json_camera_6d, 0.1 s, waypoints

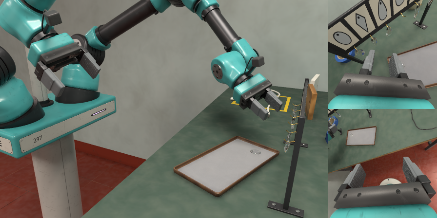R -193 -67 609, 66 75 -3, -54 45 -71, 94. L 292 1 752, 51 69 -52, -85 49 -19, 38. Camera 377, 0 -94 -34
{"right": {"position": [-0.193, -0.067, 0.609], "rotation": [0.518, -0.483, -0.706, -0.542, 0.453, -0.708], "gripper": 0.094}, "left": {"position": [0.292, 0.001, 0.752], "rotation": [-0.119, -0.537, -0.835, -0.853, 0.486, -0.191], "gripper": 0.038}}

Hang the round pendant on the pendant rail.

{"right": {"position": [-0.194, -0.068, 0.609], "rotation": [0.518, -0.483, -0.706, -0.542, 0.453, -0.708], "gripper": 0.094}, "left": {"position": [0.283, 0.018, 0.747], "rotation": [0.180, -0.502, -0.846, -0.853, 0.349, -0.388], "gripper": 0.038}}
